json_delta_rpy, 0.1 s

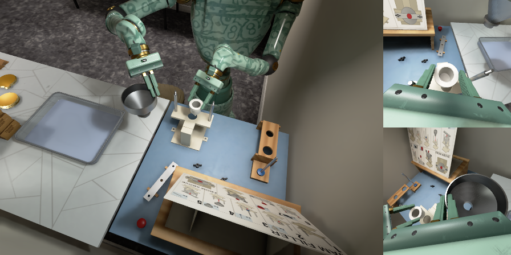R 569 -315 368, 67 37 -64, 48 -88 0, 5. L 508 -164 249, 62 -45 -65, -59 -80 -1, 56. Base. Camera 1012 -210 875, -52 4 -85, -1 100 5

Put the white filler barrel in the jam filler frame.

{"right": {"grip": 0.00}, "left": {"position": {"x": -6.2, "y": -2.4, "z": -3.0}, "rotation": {"roll": 0.1, "pitch": -0.2, "yaw": -0.7}, "grip": 0.42}}
